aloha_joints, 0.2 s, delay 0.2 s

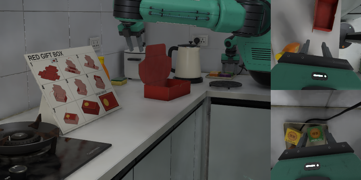R joints 73 69 -91 60 77 -61 58, 609 -747 29, 16 -27 -95, -87 -49 -1, 62. L joints 99 50 -94 99 110 -74 -37, 607 194 246, 2 -38 -93, -100 -8 1, 44. Torso joints 626. Base. Camera -483 1497 400, 63 -75 -20, -77 -64 0
[1.720, 0.864, -1.633, 1.727, 1.912, -1.298, -0.653, 0.40, 1.282, 1.199, -1.593, 1.048, 1.351, -1.073, 1.015, 0.57, 0.626, 0.000, 0.000, 0.000]

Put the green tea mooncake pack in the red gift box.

[1.720, 0.863, -1.633, 1.727, 1.911, -1.298, -0.653, 0.40, 1.282, 1.193, -1.592, 1.035, 1.358, -1.078, 1.009, 0.53, 0.626, 0.000, 0.000, 0.000]
